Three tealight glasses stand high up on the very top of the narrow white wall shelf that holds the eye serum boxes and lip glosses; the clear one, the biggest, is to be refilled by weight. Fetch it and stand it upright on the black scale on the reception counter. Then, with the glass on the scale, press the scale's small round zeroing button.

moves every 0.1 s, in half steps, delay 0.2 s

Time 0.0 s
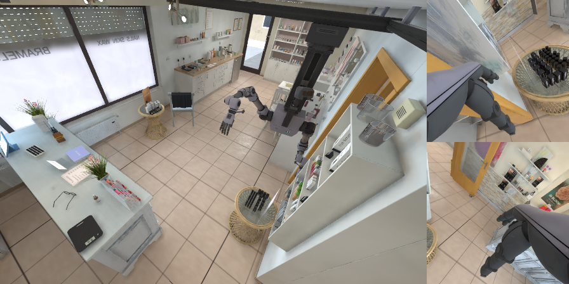C543 R547700507500600500455500411096t515488623i526605624m505606625r484606622l460602603e596658599 L738835483500600500545500589096t515512623i526395624m505394625r484394622l460398603e782801577

hold
Lt500502500i500498499m500499500
Lt500508497i501490495m500494497r500497499l500499500
Lt500517491i502480488m500487492r499489494l499494496
Lt500521487i503475482m500480486r498481487l498489492
Lt500517488i502480483m500481485r498480484l496482485
Lm500488490r499487489l496483484
Lt500505495m500492493r499493494
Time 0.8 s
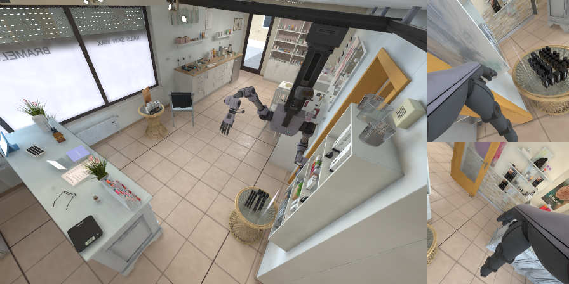C543 R547700507500600500455500411096t515488623i526605624m505606625r484606622l460602603e596658599 L738835483500600500545500589096t515528615i528378616m505381618r483383616l459394601e782801577

Lr499495496l499495494
Li500499499l499496495
R500496500 L500496500
R500488500e500488500 L500488500r500499499e500488500
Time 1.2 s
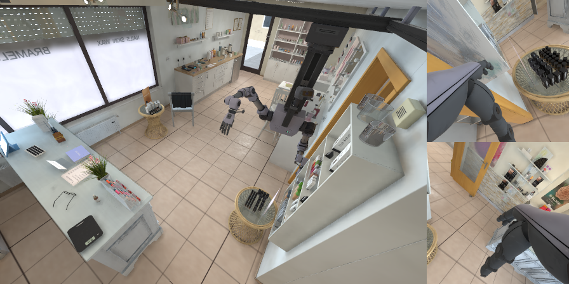C543 R547700507500600500455500411096t515488623i526605624m505606625r484606622l460602603e596658599 L738835483500600500545500589096t515538607i529368605m505367606r481368603l456377585e782801577

R500482500e500480500 L500482500e500480500
R500486500e500484500 L500488500e498484501
hold
L500500500
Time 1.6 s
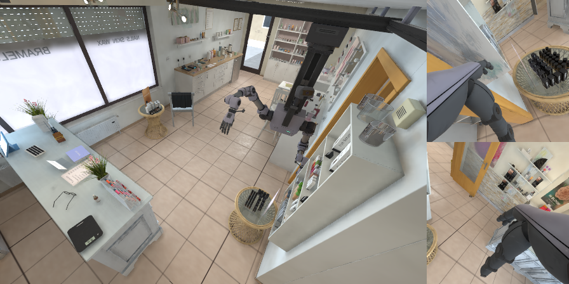C543 R547697507500600500455500411096t515488623i526605624m505606625r484606622l460602603e596655599 L738832483500600500545500589096t515538606i529368604m505366605r481367602l455375582e782798577

hold
hold
L513498509498494496500i500501501m500501501r500502501l500501502
L529498520497488493500t500497502i499504504m500505504r501505504l501504505
L542498529497482488500t500494504i499508507m500508507r501508507l502507508
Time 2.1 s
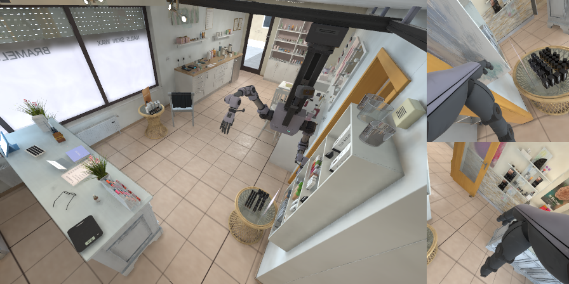C543 R547697507500600500455500411096t515488623i526605624m505606625r484606622l460602603e596655599 L738832483500600500545500590096t515538606i529368604m505366605r481367602l455375582e782798578

L553494528495476485500t500492508i499510509m500510509r501510509l502508509
L561488527491472480500t500489509i499511509m500511509r501511509l502509509
L566482524485472478500t500491507i500503502m500502501r501505504l501503504
L567476520485474476500t500486507i500507503m500505501r501505504l501504503
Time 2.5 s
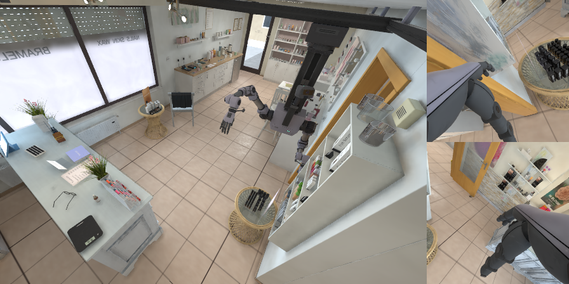C543 R547697507500600500455500411096t515488623i526605624m505606625r484606622l460602603e596655599 L748831489509600497531500595096t515531613i528376612m505376614r482376610l457383591e783794588

L565470512482474475500t500501500i500503502m500503502r500501501l500501501
L557466504479476474500t500501499r500502502l500502502
L550462499477478473500i500501502
L544456490474482472500t500498501i500502501
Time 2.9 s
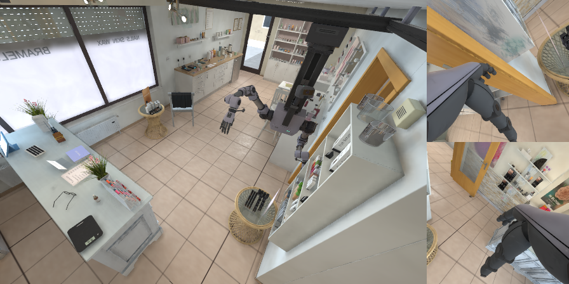C543 R547697507500600500455500411096t515488623i526605624m505606625r484606622l460602603e596655599 L762825492527596489513508599096t515522619i527383617m505381617r483382615l458387595e783790596

L537452485473484475500t500482506i499511504m500506502
L531446481471486476500t500500499i500499500m500501501
L523442478470488474500t500504498i500497499
L515438475468490475500m500497499
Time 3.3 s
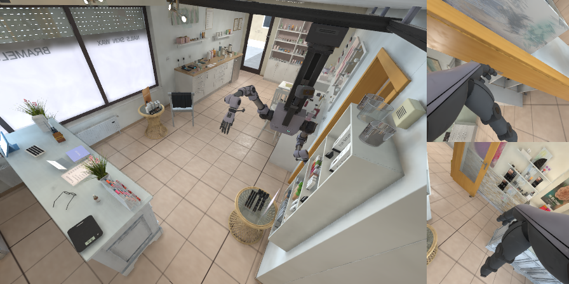C543 R547697507500600500455500411096t515488623i526605624m505606625r484606622l460602603e596655599 L771817490544587478503522597096t515519620i527386619m505383619r483383615l458388596e783790598

L508436474468490478500
L503428474466490478500
L499424474467490480500
L495418476467490482500
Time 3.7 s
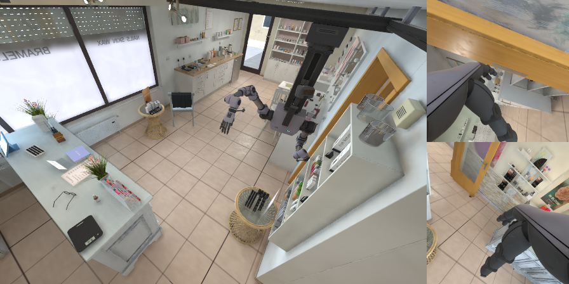C543 R547697507500600500455500411096t515488623i526605624m505606625r484606622l460602603e596655599 L775803485560572465501543590096t515523618i527384618m505383619r483383616l458388596e782791596

L493412477466490483500
L491406480463488486500
L491404485464488488500
L490404489465486492500
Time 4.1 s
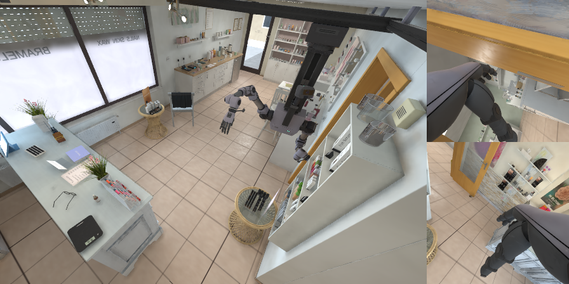C543 R547697507500600500455500411096t515488623i526605624m505606625r484606622l460602603e596655599 L775785479571553455502563577096t515523618i527384618m505382619r483383616l458388596e778795589

L492402493464484493500
L491402495463484495500
L493400499463484497500
L493396503462484500500
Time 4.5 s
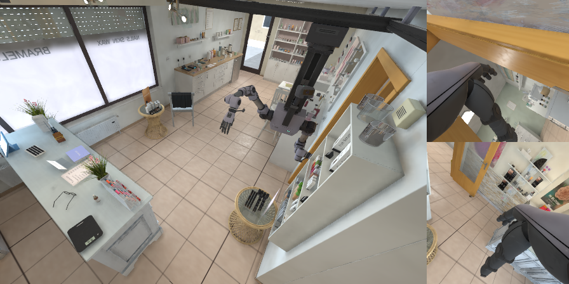C543 R547697507500600500455500411096t515488623i526605624m505606625r484606622l460602603e596655599 L773762477580533451500583556096t515523618i527384618m505382619r483383616l458388596e771802575

L495400509463486502500
L496402511464486503500
L497402512463486506500
L496400515461486507500
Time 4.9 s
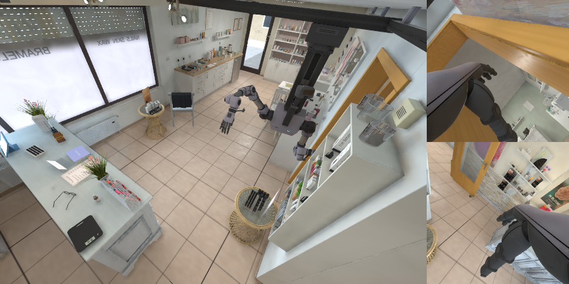C543 R547697507500600500455500411096t515488623i526605624m505606625r484606622l460602603e596655599 L772740478586521452495595531096t515523618i527384618m505382619r483383616l458388596e763805558

L498400519463486506500
L499400521463486506500
L500400524463486506500
L499402527463488506500
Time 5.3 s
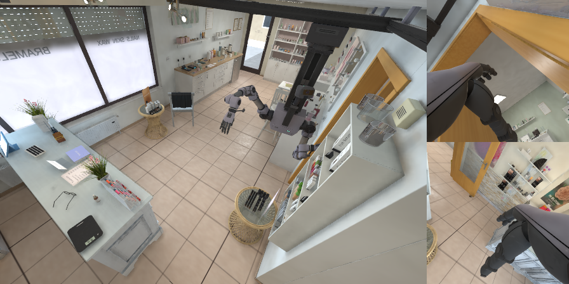C543 R547697507500600500455500411096t515488623i526605624m505606625r484606622l460602603e596655599 L771721481589514456489599508096t515523618i527384618m505382619r483383616l458388596e755804542

L501400530460488505500
L503404534463488506500
L504400538463486506500
L506400541464486508500
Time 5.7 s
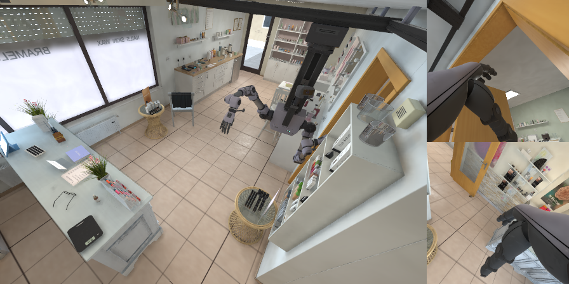C543 R547697507500600500455500411096t515488623i526605624m505606625r484606622l460602603e596655599 L771700487592507462484597480096t515523618i527384618m505382619r483383616l458388596e746796520

L508402545464486508500
L509402549464484508500
L511402552464484508500
L515402555467484509500
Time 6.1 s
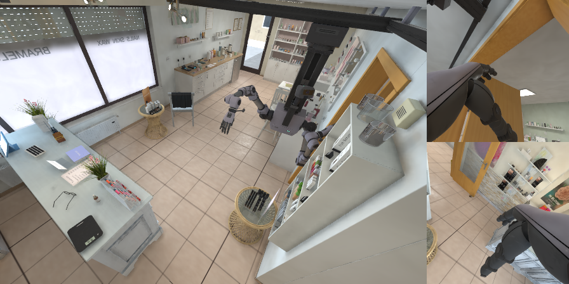C543 R547697507500600500455500411096t515488623i526605624m505606625r484606622l460602603e596655599 L772679496595504470482587453096t515523618i527384618m505382619r483383616l458388596e737778497

L516402559467484509500
L517406560469484510500
L520406561469484510500
L521406563472486511500
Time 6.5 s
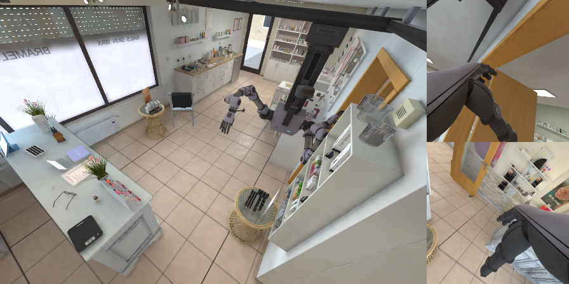C543 R547697507500600500455500411096t515488623i526605624m505606625r484606622l460602603e596655599 L776656509598505482484569429096t515523618i527384618m505382619r483383616l458388596e731745479

L523406564474486510500
L524408566476488511500
L526410565476488511500
L529410566478490510500
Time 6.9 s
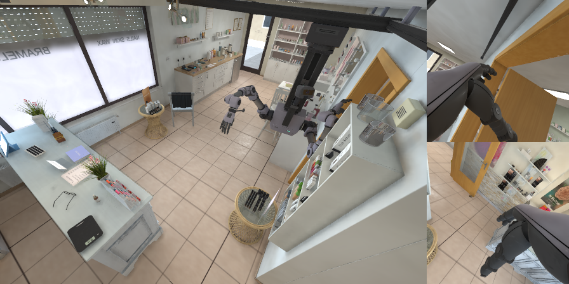C543 R547697507500600500455500411096t515488623i526605624m505606625r484606622l460602603e596655599 L780637523599511491487552416096t515523618i527384618m505382619r483383616l458388596e730716475

L531410567480492509500
L529412568481494507500
L528412571481496507500
L528414571482498504500
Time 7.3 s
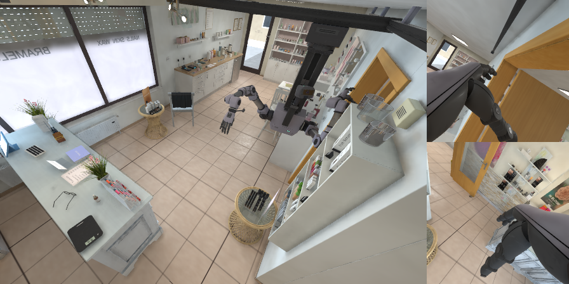C543 R547697507500600500455500411096t515488623i526605624m505606625r484606622l460602603e596655599 L785621535598517495489539409096t515523618i527384618m505382619r483383616l458388596e731694478

L528414573484500503500
L523416573485504500500
L516420572486504498500
L510428568485504496500
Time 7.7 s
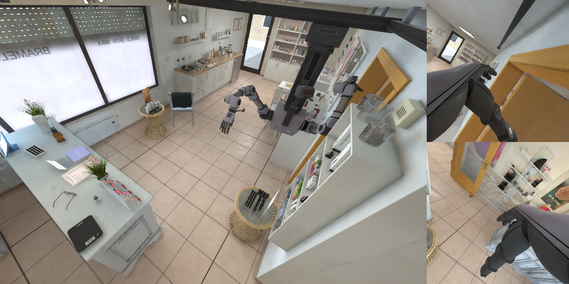C543 R547697507500600500455500411096t515488623i526605624m505606625r484606622l460602603e596655599 L791600553597522494489525404096t515523618i527384618m505382619r483383616l458388596e733664494

L504444556489506496500
L501456544491506495500
L497468532494504496500
L499484516
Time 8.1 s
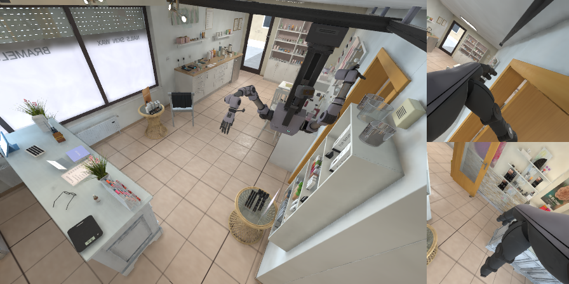C543 R547697507500600500455500411096t515488623i526605624m505606625r484606622l460602603e596655599 L793587565597520489486516402096t515523618i527384618m505382619r483383616l458388596e734653506

L498496505499500498500
L499500498
hold
hold
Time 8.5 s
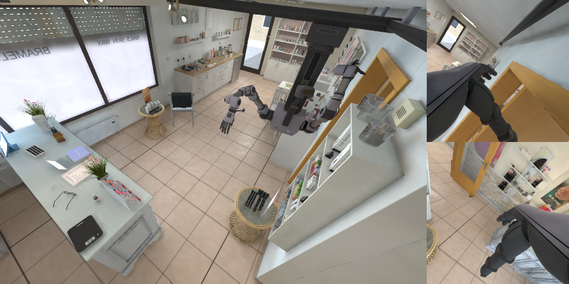C543 R547697507500600500455500411096t515488623i526605624m505606625r484606622l460602603e596655599 L792583569598518487485514402096t515523618i527384618m505382619r483383616l458388596e734649511

hold
B503499499
B513496495
B527493490
B541489486
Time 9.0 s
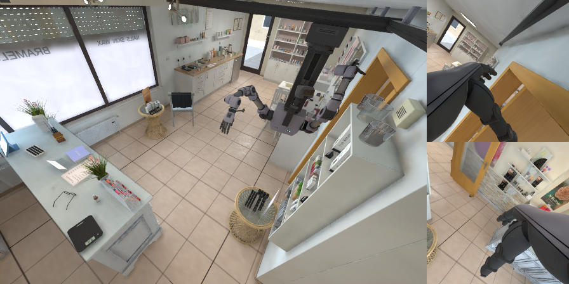C543 R545698506500600500455500411096t515488623i526605624m505606625r484606622l460602603e595655598 L791583567598517487484514402096t515523618i527384618m505382619r483383616l458388596e732649509

B550486482
B558483479
B561482478
B559483479
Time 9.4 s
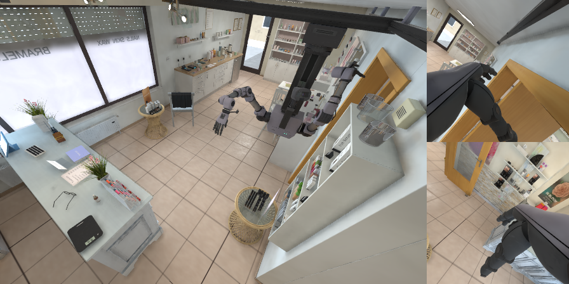C543 R527697500500600500450500413096t515488623i526605624m505606625r484606622l460602603e581655589 L776583548597517482479514403096t515523618i527384618m505382619r483383616l458388596e714649493

B553485481
B545487483
B534490488
B520494493
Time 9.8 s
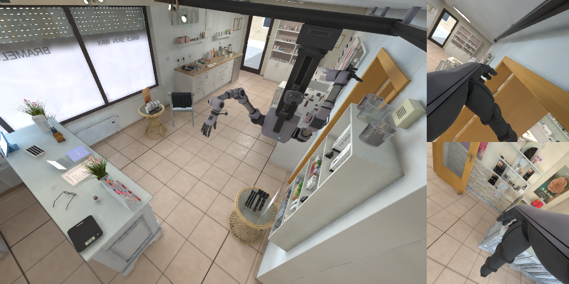C543 R506697493500600500445500416096t515488623i526605624m505606625r484606622l460602603e565655579 L757583527596518477474514404096t515523618i527384618m505382619r483383616l458388596e692649476

B509498497
B510499496
B522497492
B538494487
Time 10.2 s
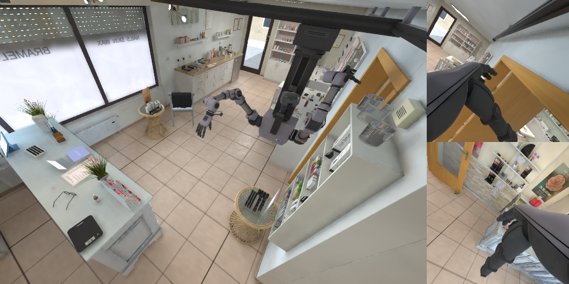C543 R501697491500600500444500417096t515488623i526605624m505606625r484606622l460602603e561655576 L752583522595517475473514405096t515523618i527384618m505382619r483383616l458388596e686649472

B551492483
B559491481
B563490479
B562490480
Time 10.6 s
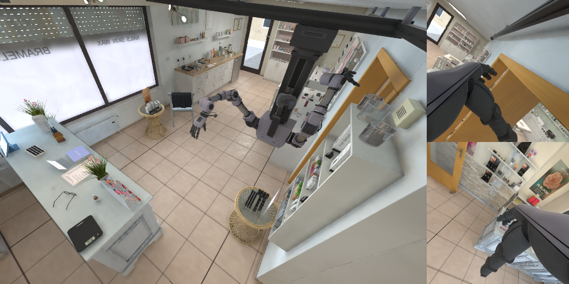C543 R487697486500600500441500419096t515488623i526605624m505606625r484606622l460602603e553655570 L739583506594517471469514406096t515523618i527384618m505382619r483383616l458388596e674649461

B558491481
B550493483
B539495487
B524497492
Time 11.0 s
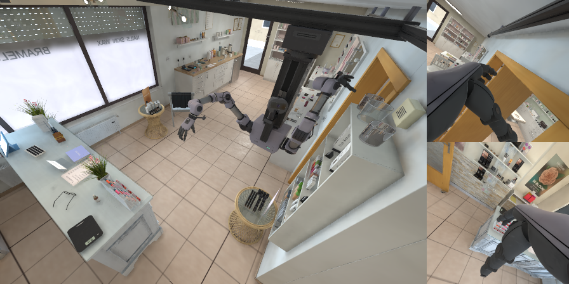C543 R463697477500600500436500423096t515488623i526605624m505606625r484606622l460602603e532655556 L717583482592518466463514408096t515523618i527384618m505382619r483383616l458388596e646649439

B511498496
B508499497
B518500494
B534500489
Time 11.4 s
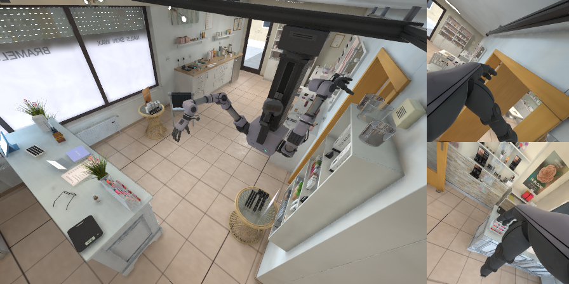C543 R458697475500600500435500424096t515488623i526605624m505606625r484606622l460602603e528655553 L711583476592517464462514409096t515523618i527384618m505382619r483383616l458388596e640649434

B548499484
B558498481
B562498480
B563498479
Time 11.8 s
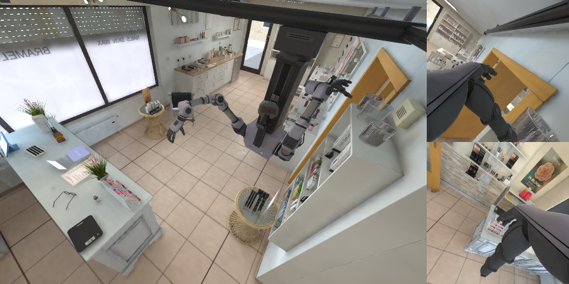C543 R444697469500600500432500427096t515488623i526605624m505606625r484606622l460602603e517655544 L697583459590517460458514411096t515523618i527384618m505382619r483383616l458388596e624649420

B559498480
B552498483
B542499486
B527499491
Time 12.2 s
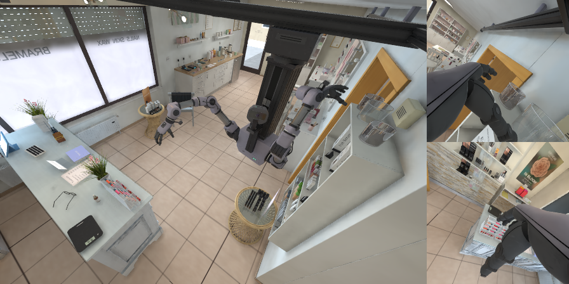C543 R424697462500600500428500431096t515488623i526605624m505606625r484606622l460602603e501655532 L676583437588518455453514413096t515523618i527384618m505382619r483383616l458388596e601649403

B513500495
hold
hold
hold
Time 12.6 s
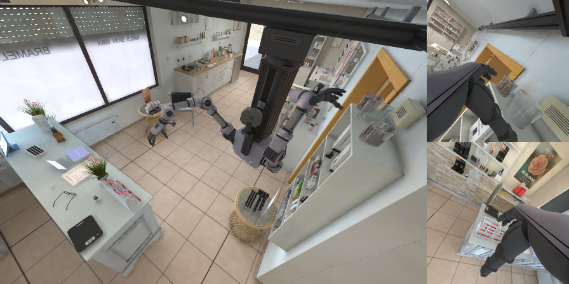C543 R418697460500600500426500432096t515488623i526605624m505606625r484606622l460602603e496655529 L669583431587518454451514414096t515523618i527384618m505382619r483383616l458388596e594649398

hold
hold
L514500491t500499500i500503502m500503502r500504502l501503502
L527500483t500496501i499505503m500505503r501506504l501505503
L542500472m500505503l501505503
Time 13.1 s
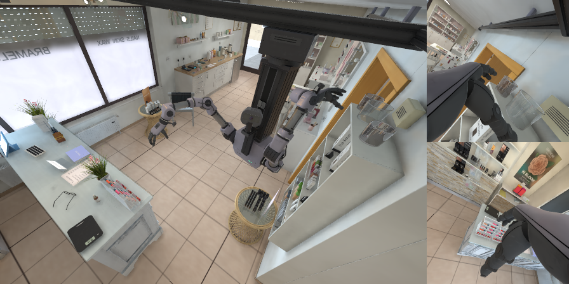C543 R418697461500600500426500432096t515488623i526605624m505606625r484606622l460602603e497655529 L670583431587517453451514414096t515523618i527384618m505383619r483383616l458388596e595649397

L552500465t500496502i500504503m500504503
L565500459t500499501i500499500m500499500
L573500457t500493502i500504501m500502500
L570500461t500499500i500501500m500501500
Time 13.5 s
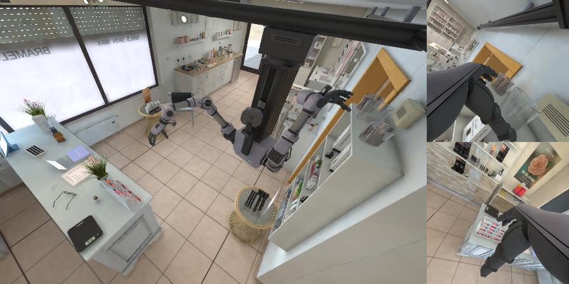C543 R418697460500600500426500432096t515488623i526605624m505606625r484606622l460602603e497655529 L678583426587518454451514414096t515520619i527388621m505388622r483388619l459394600e600649394

L565502463t500495502i500504502m500502501
L550502470t500489503i500506502m500503501
L541502479t500480504i499511503m500506501
L530500484t500504499i500497499m500499500
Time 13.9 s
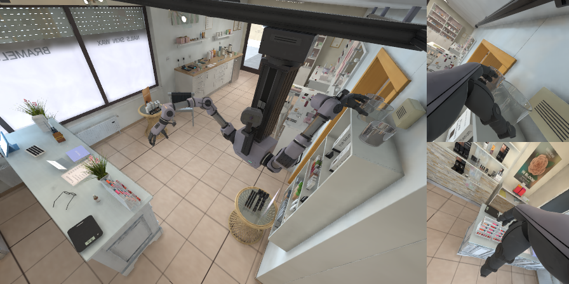C543 R418697460500600500426500432096t515488623i526605624m505606625r484606622l460602603e497655529 L692583418587518454451514414096t515516620i526390622m505389622r483389619l459394600e610649388

L521500488
L512500492t500514497i501492498
L505500497t500506498i500497499
Lt500502499i500501500
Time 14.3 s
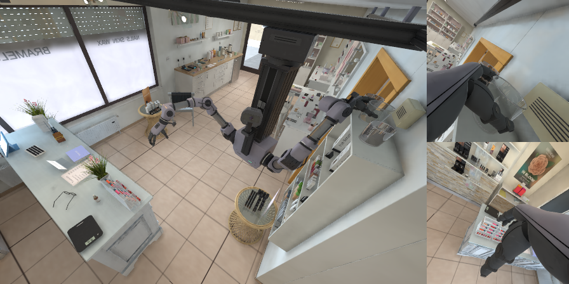C543 R418697460500600500426500432096t515488623i526605624m505606625r484606622l460602603e497655529 L700584414587518454451514414096t515514621i526391622m505389623r483389619l459394600e615649386

Lt500497502i499506503m500502501r500504501l500500501
Lt500493503i499508503m500505502r501507502l501503503
Lt500490504i499510503m500508502r501510502l501506504
Lt500489503i499505502m500510502r501510501l502508505
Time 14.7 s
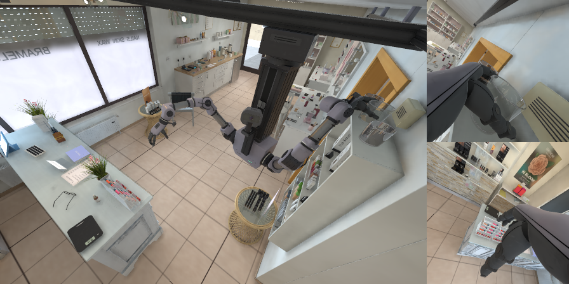C543 R418697460500600500426500432096t515488623i526605624m505606625r484606622l460602603e497655529 L700584414587517453451514414096t515516621i526392623m505390623r484391620l459393600e615649386

Lt500490501i500497499m500510501l502508504
Lt500504499m500506501r500505500l502507503
Lm500505500r500504500l500502501
Lt500490502i500504502m500501500r500501500l500500501
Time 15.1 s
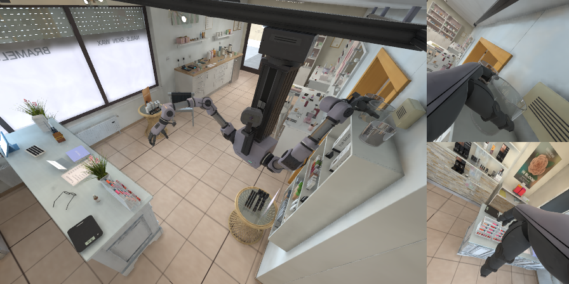C543 R418697460500600500426500432096t515488623i526605624m505606625r484606622l460602603e497655529 L700583414587517453451514414094t515506624i526394624m505401625r485402621l461403606e615649386

Lt501472503i499511503m500504500
Lt501460501i499517504m500508500
Lt501463500i499520504m500513500
Lt501466500i498522505m500514500
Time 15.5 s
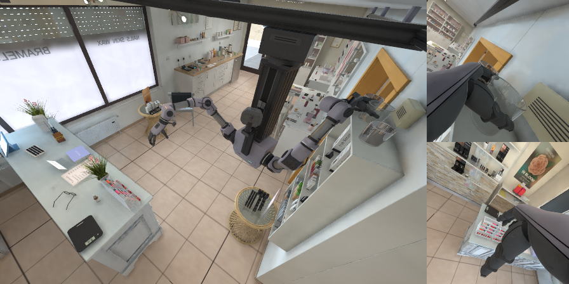C543 R418697460500600500426500432096t515488623i526605624m505606625r484606622l460602603e497655529 L700584414587517453451514414092t515505625i526395625m505401625r485404621l462405607e615649386

Lt502467500m500515500
Li498522505
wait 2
L497492499
L495484503
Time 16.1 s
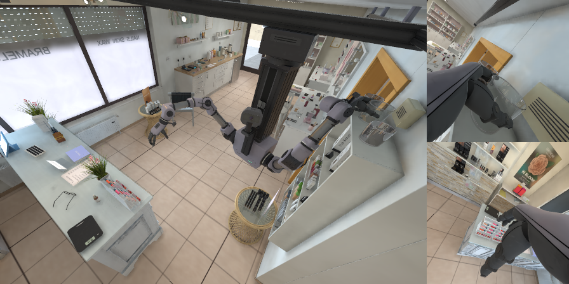C543 R418697460500600500426500432096t515488623i526605624m505606625r484606622l460602603e497655529 L700583414587517453451514414090t514504625i526395625m505402626r485403621l462406607e615649386

L487474506
L479470512
L461476520t506464500m500512500
L448488531
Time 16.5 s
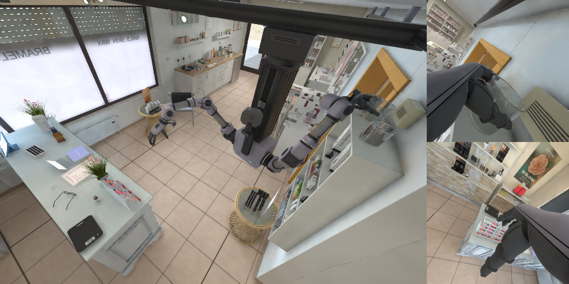C543 R418697460500600500426500432096t515488623i526605624m505606625r484606622l460602603e497655529 L697579415587518453451514414090t512504624i526397625m505402626r485403621l462406607e615646390

L435496537
L426498541
L428500540
L436500534
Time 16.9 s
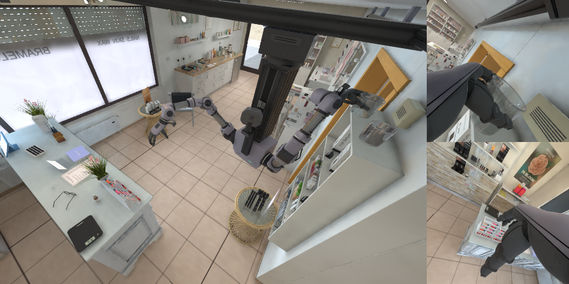C543 R418697460500600500426500432096t515488623i526605624m505606625r484606622l460602603e497655529 L686577421587518453451514414090t513505624i526397625m505402626r485403621l462406607e610645394

L445500530
L455498526t506464500
L467500520
L475500514
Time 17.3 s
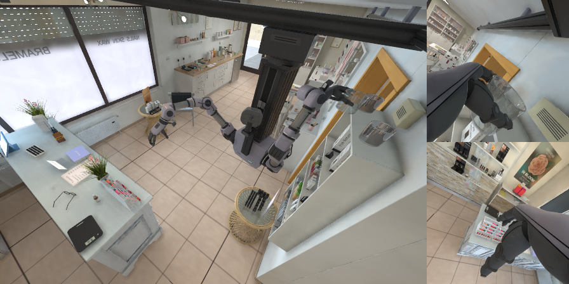C543 R418697460500600500426500432096t515488623i526605624m505606625r484606622l460602603e497655529 L672577429587518453451514414090t513505624i526397625m505402626r485403621l462406607e599646399

L487500506
L495498503
hold
hold
